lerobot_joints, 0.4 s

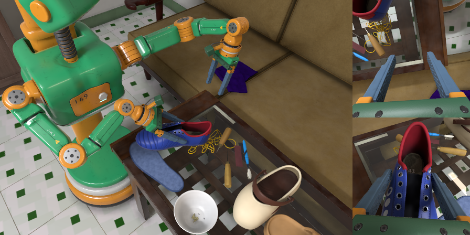R joints 59 -7 -81 104 -158 73 48, 332 212 534, 46 66 -60, 82 -57 0, 73. L joints 140 80 -119 71 -75 115 -100, 290 399 613, -2 -24 -97, -100 9 0, 60. Torso joints 365. Camera 755 -148 1273, -50 40 -77, 61 79 1
{"right_j1.pos": 58.8, "right_j2.pos": -7.4, "right_j3.pos": -80.6, "right_j4.pos": 104.3, "right_j5.pos": -157.8, "right_j6.pos": 72.5, "right_j7.pos": 48.5, "right_grip.pos": 92, "left_j1.pos": 140.2, "left_j2.pos": 80.1, "left_j3.pos": -118.7, "left_j4.pos": 71.5, "left_j5.pos": -74.8, "left_j6.pos": 115.4, "left_j7.pos": -100.0, "left_grip.pos": 75, "t1.pos": 365.4}

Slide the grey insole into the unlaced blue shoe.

{"right_j1.pos": 64.4, "right_j2.pos": -6.3, "right_j3.pos": -87.5, "right_j4.pos": 108.6, "right_j5.pos": -163.3, "right_j6.pos": 85.7, "right_j7.pos": 70.7, "right_grip.pos": 80, "left_j1.pos": 140.0, "left_j2.pos": 80.3, "left_j3.pos": -118.8, "left_j4.pos": 71.8, "left_j5.pos": -74.9, "left_j6.pos": 115.2, "left_j7.pos": -99.9, "left_grip.pos": 75, "t1.pos": 366.8}
